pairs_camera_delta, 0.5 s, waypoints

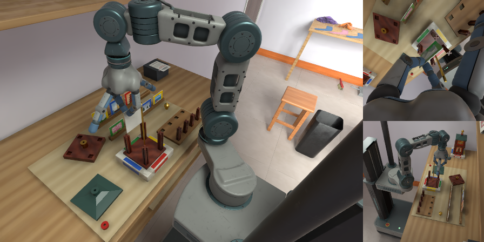R -172 -34 613, -7 72 69, 83 43 -36, 0, tips 0 -8 158, 126 0 136, 0 9 157, -124 0 137. Base. Camera 655, 8 -72 -68

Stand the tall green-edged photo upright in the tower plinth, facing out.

position x=+0 y=+4 z=+4 rotation rx=-0.1 ry=+0.1 rz=+0.2 thumb thumb_x=+0 thumb_y=+5 thumb_z=-2 index index_x=+0 index_y=+0 index_z=+0 middle middle_x=+0 middle_y=-10 middle_z=-6 ring ring_x=-1 ring_y=+0 ring_z=-1 | base forward=+0 left=+0 turn_left=+0.0
